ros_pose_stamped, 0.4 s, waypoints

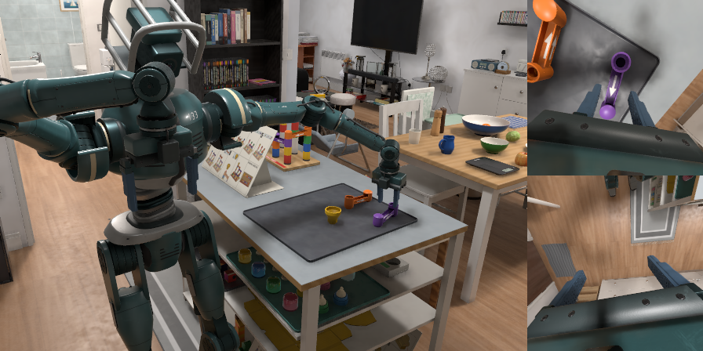R 443 -187 431, 0 0 -100, 0 100 0, 110. L 270 762 84, -4 17 -98, 98 18 -1, 49. Base. Camera 1152 -512 779, -73 57 -38, 62 79 1
right_pose: {position: {x: 0.4427, y: -0.1872, z: 0.4311}, orientation: {x: 0.000, y: 1.000, z: 0.000, w: 0.000}}
right_gripper: {position: 0.1100}
left_pose: {position: {x: 0.2696, y: 0.7621, z: 0.0836}, orientation: {x: -0.637, y: -0.766, z: -0.054, w: 0.070}}
left_gripper: {position: 0.0488}
base: {forward: 0.0000, left: 0.0000, turn_left: 0.000}

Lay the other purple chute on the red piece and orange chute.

right_pose: {position: {x: 0.4427, y: -0.1871, z: 0.4311}, orientation: {x: 0.000, y: 1.000, z: 0.000, w: 0.000}}
left_pose: {position: {x: 0.2683, y: 0.7592, z: 0.0275}, orientation: {x: -0.644, y: -0.760, z: -0.055, w: 0.070}}
